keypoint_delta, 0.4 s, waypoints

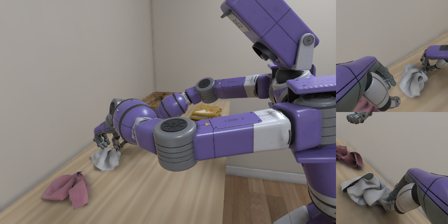R -256 484 974, -45 89 -8, -88 -45 -16, 0, tips 14 40 125, 19 54 126, 4 50 126, -12 47 122. L -233 380 793, 2 96 26, 89 10 -45, 24, tips 15 -27 124, 21 -66 125, 4 -67 125, -12 -67 122. Base. Camera 1333, -1 30 95, 100 3 0

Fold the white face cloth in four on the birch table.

R508470501513506505504504504t504525489i500484493m501493496r500501500 L499500501502499498502500498t500501500i500500500m500500500r500500500 B500500500
